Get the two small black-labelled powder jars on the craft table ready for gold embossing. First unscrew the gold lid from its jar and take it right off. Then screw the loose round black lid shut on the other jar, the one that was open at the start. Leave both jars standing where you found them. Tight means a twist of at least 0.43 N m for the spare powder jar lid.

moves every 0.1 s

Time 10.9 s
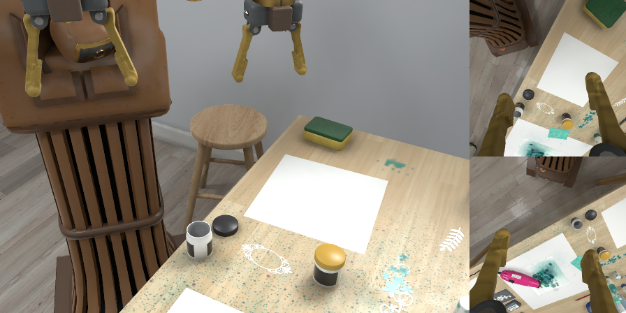C535 R454564380500600500596500528100e378511393 L515586436499600501596500527100e480473475

R499500502 L499500501
R502502501502502500500 L501500499500503500500
R505506501505506501497 L502502495499508499497
R510511500508511501500 L504505490499514499500
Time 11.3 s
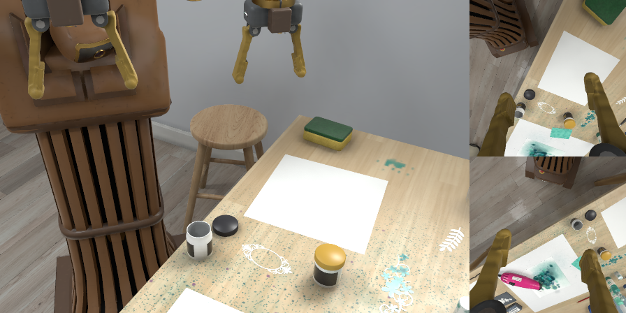C535 R454565380499600503597500524097e379511392 L516586435500600500597500523097e480473475

R514517500511516502500 L505508486499519499500
R518520500514519502500 L506509482500523500500
R519522500515520501496 L506510481500525500496
R519522500516521500500 L506510480500525500500
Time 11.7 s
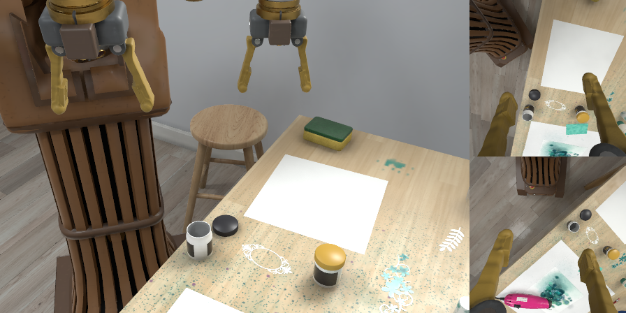C535 R460571380499598518600500504093e385517391 L518589429500600501600500499093e487474472

R519522500516521499500 L506510481499525500500
R519522500516521498500 L506510480499525500500
R520523500515521497497 L506511480499526500496
R520522499515521497500 L506511480500526500500
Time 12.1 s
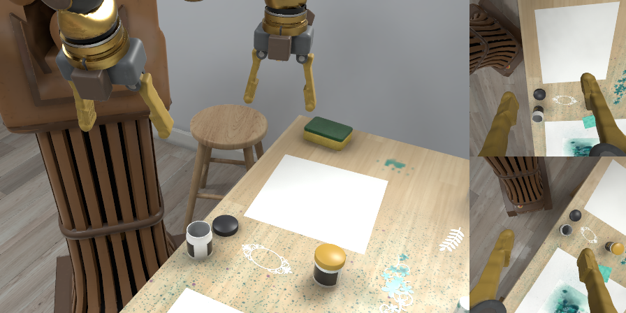C535 R467578379506594534598500481090e390526389 L520593423500600500596500471089e494477467

R520522499515521496500 L506510480500526500500
R520522499515521495500 L507510481500525500500
R520522499514521494496 L506510481499525500497
R521522499514521493500 L506510481499525500500
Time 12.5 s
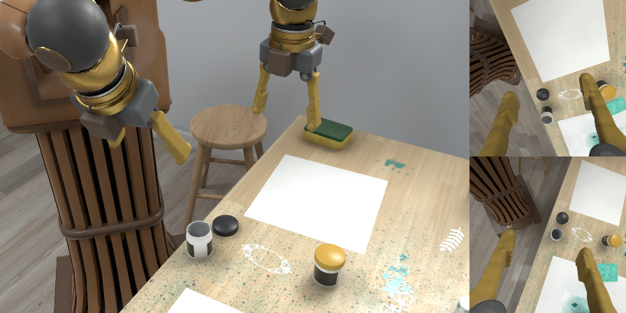C535 R474585378520586546592501460086e393535388 L522596416500600500584500446086e500480463

R520521499513521492500 L506510480499526500500
R521521498513521491500 L507510480500526500500
R520521498513522490497 L506511480500526500496
R521521498512522490500 L506511481500525499500
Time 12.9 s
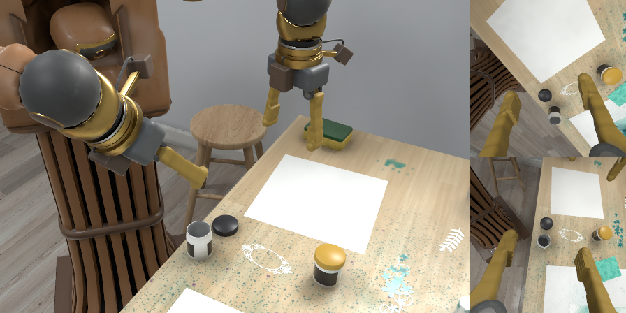C535 R481592377539576552580500440083e391543386 L524600409499600501565501424082e507484459

R521521498511521489500 L506511481499525500500
R521521497511521489500 L506510481499525500500
R521520497510521488496 L506510480499525500496
R521520496510522487500 L507510480499525500500
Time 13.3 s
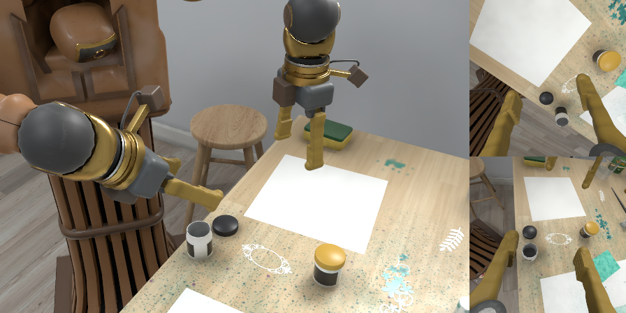C535 R488599375559564549564500423079e388553384 L526603403500600500542501409078e512489455

R521520496509522486500 L506510480499526500500
R521520496508522486500 L506510481500526500500
R521520495507521486496 L506511481500526499497
R521520495506521485500 L506510480500525499500
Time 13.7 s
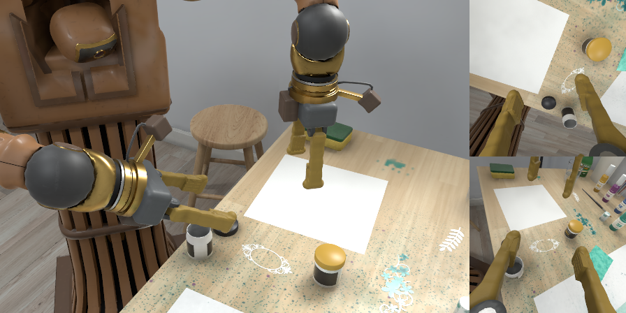C535 R495606373577550539545500411075e383563384 L528607396500600501515501401075e517495451

R520520494505522485500 L506510480499525500500
R520520495504522485500 L506510480499525500500
R521519495504522484497 L506511481499526500496
R522519495503521484500 L506511481499526500500
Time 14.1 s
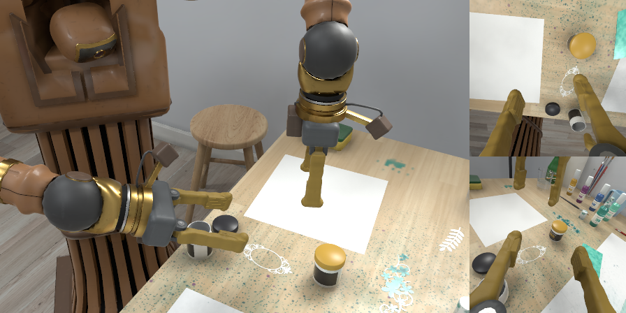C535 R502612371592534522523500403072e381575386 L531611389500600500487500401071e522501448

R523520495502521484500 L506510481500526500500
R524520494501521484500 L506510481500525500500
R526521494500521484500 L506510481500525500496
R524520494499518487500 L506510481499525500500
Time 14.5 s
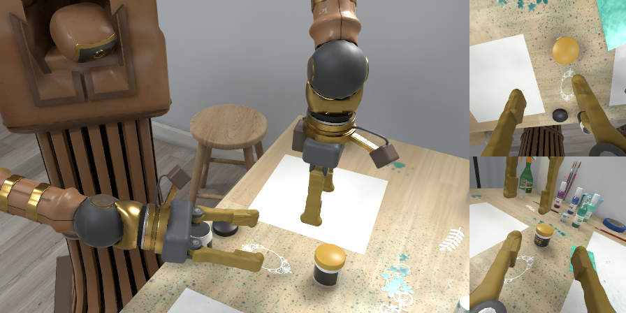C535 R511619369599517501501500400072e385591394 L533614382500600501460501408067e525508444

R520517497499512492500 L506510481499526500500
R513511499499507496500 L506510481499526500500
L506510481499526499497
R502500502 L506510483499523499500
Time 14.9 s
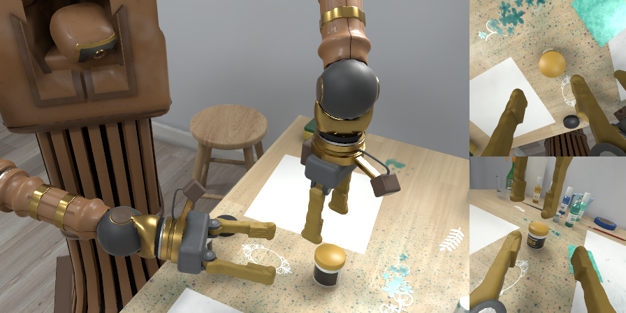C535 R515623368599512493493500400072e392600403 L535618376500600500436500423064e527516441

L505508485499520500500
L503506490500515500500
hold
hold
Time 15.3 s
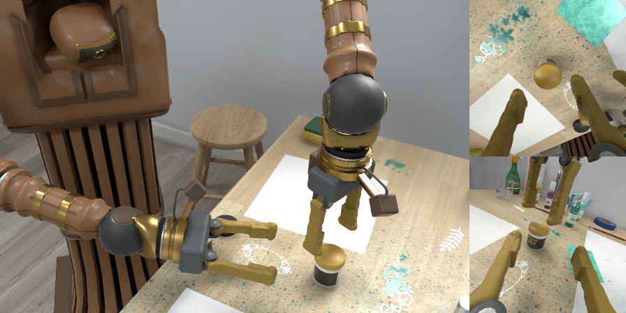C535 R516624368599512493493500400072e392601404 L536620372500600501424500435064e528521438

hold
hold
hold
hold
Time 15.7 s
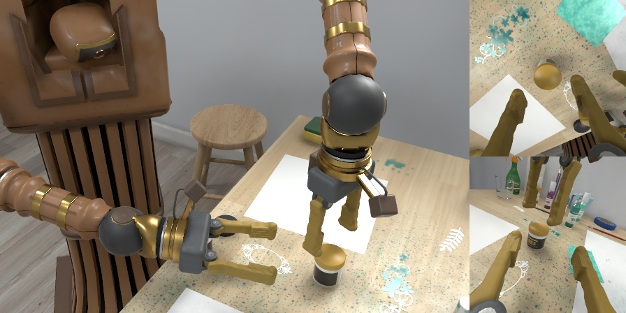C535 R516624368599512493493500400072e392601404 L536620372500600501424500435064e528521438

hold
R498496502 L499497503
hold
R497496502
